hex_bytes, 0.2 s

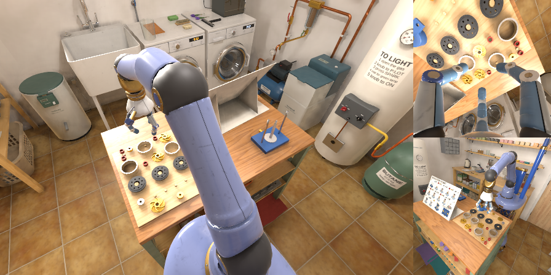R -230 556 541, -1 100 -1, -79 0 61, 60, tips 0 -38 147, 33 19 147, -33 19 147. Base. Head -29 49. Camera 754, 0 75 66, 100 0 0

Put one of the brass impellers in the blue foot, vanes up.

7EB7D1A09800800800936800800800800800800800800800800800800800800
